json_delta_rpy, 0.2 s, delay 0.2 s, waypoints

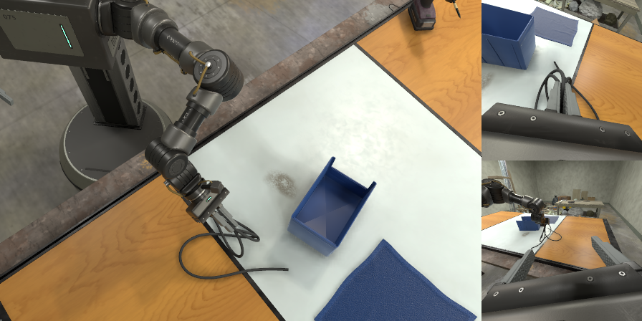R 442 -11 365, 46 87 -17, 88 -42 21, 110. L 592 609 166, 43 71 -56, 85 -52 -1, 8. Camera 955 630 1312, -44 -1 -90, -11 99 4

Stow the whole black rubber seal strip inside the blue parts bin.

{"right": {"position": {"x": 0.0, "y": -0.5, "z": 0.0}, "rotation": {"roll": 0.1, "pitch": 0.0, "yaw": 0.1}}, "left": {"position": {"x": 60.4, "y": -35.8, "z": -50.2}, "rotation": {"roll": -0.4, "pitch": 0.2, "yaw": 13.8}, "grip": 0.00}}
